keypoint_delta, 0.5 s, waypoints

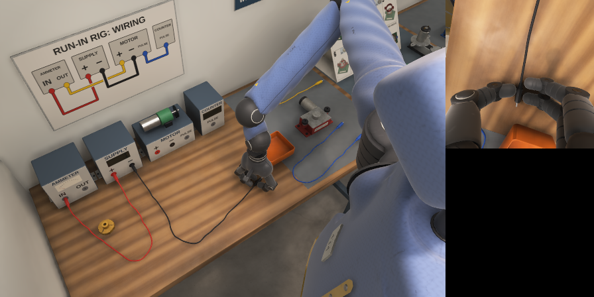R 91 1137 727, 2 100 4, -83 0 56, 12, tips 0 -18 159, 15 17 160, -15 17 160. Base. Camera 1142, -2 79 62, 100 3 0

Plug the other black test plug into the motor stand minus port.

R501500500491500505507500495t500501500i500491500m500497500 B500500500
